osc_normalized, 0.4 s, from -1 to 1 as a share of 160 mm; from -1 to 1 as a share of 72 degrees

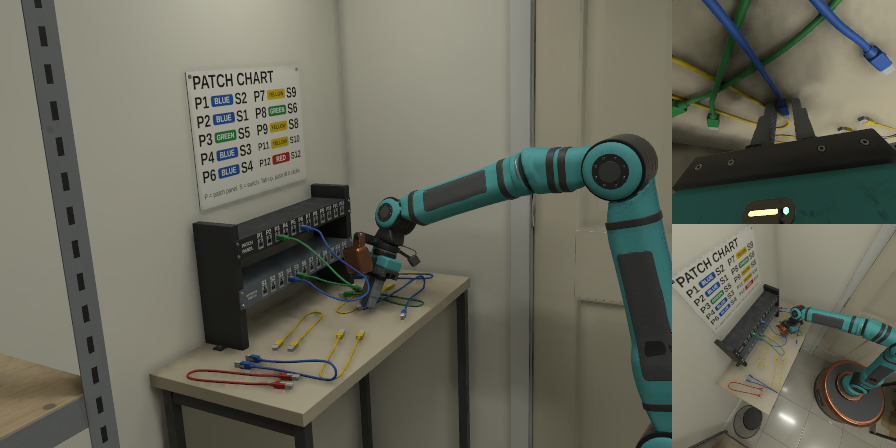R 763 74 18, 17 39 -90, -92 40 0, 23. Camera -175 1374 599, 60 -76 -23, -79 -61 -6

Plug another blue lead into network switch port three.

[-0.002, 0.001, 0.002, 0.000, 0.000, 0.000, 1.00]
